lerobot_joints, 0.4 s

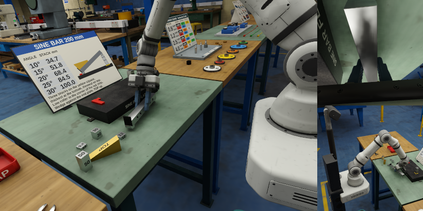R joints 12 39 108 38 49 -137, 555 -2 32, -5 49 -87, -100 -8 0, 28. Torso joints 543. Base. Camera 174 554 389, 43 -77 -47, -89 -44 -10
{"j1.pos": 12.4, "j2.pos": 39.5, "j3.pos": 107.7, "j4.pos": 38.3, "j5.pos": 49.4, "j6.pos": -136.9, "grip.pos": 25, "t1.pos": 543.5, "forward.pos": 0.0, "left.pos": 0.0, "turn_left.pos": 0.0}

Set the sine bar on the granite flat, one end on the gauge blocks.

{"j1.pos": 11.2, "j2.pos": 32.9, "j3.pos": 102.1, "j4.pos": 28.4, "j5.pos": 53.5, "j6.pos": -120.7, "grip.pos": 0, "t1.pos": 544.1, "forward.pos": 0.1, "left.pos": 0.0, "turn_left.pos": 0.0}
